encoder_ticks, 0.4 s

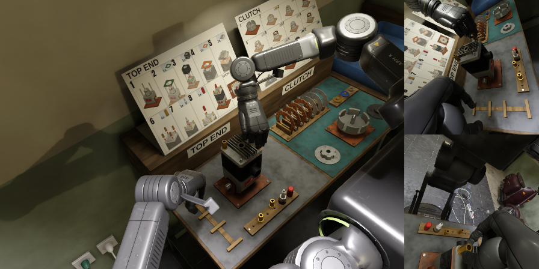R joints 102 19 -107 82 140 -84 -100, 388 -32 1084, 0 -1 -100, -90 43 0, 0, tips 15 36 124, 17 58 125, 7 44 67, -10 40 59, -21 41 54. L joints 104 81 -102 129 102 -54 -16, 339 237 1091, -1 0 -100, -50 87 0, 13, tips 15 -27 124, 15 -67 126, 7 -43 74, -10 -40 66, -21 -39 60. Torso joints 392. Base. Camera -42 435 1787, 58 -37 -72, -62 -78 -10
3206,2265,835,2981,3639,1090,913,0,15,36,124,17,58,125,7,44,67,-10,40,59,-21,41,54,3232,2969,885,3512,3212,1433,1870,13,15,-27,124,15,-67,126,7,-43,74,-10,-40,66,-21,-39,60,392,0,0,2048

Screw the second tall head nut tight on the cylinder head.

3322,2418,710,3234,3582,1546,1449,0,17,52,118,19,43,119,7,44,64,-10,41,57,-21,40,52,3231,2971,884,3511,3212,1434,1867,13,15,-28,124,15,-66,126,7,-43,75,-10,-40,66,-21,-39,60,393,0,0,2048
